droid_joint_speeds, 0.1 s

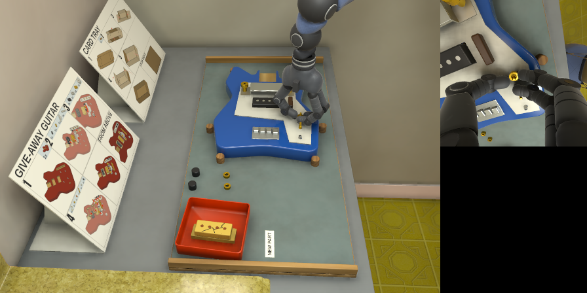R joints 121 46 -122 116 -73 15 -15, 687 -288 61, -1 0 -100, -99 16 1, 8, tips 0 -18 159, 15 16 161, -15 9 158. Torso joints 548. Base. Camera 490 762 911, 29 -68 -67, -93 -35 -5

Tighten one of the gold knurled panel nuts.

[0.16, -0.05, -0.23, 0.06, 0.17, 0.04, -1.68, 0.90, 0.000, 0.000, 0.000, 0.000, 0.000, 0.000, 0.000, 0.000, 0.000, 0.000, 0.000, 0.000, 0.00]
